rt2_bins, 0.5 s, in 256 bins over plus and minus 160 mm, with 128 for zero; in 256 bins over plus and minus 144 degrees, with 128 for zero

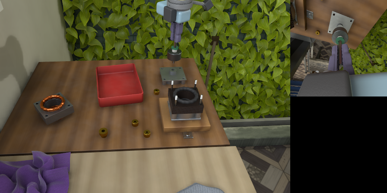R 483 -440 150, 0 1 -100, 52 -85 -1, 7. Camera 618 214 463, -5 -77 -63, -100 6 1

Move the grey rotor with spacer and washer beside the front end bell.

0 128 127 116 128 128 128 255
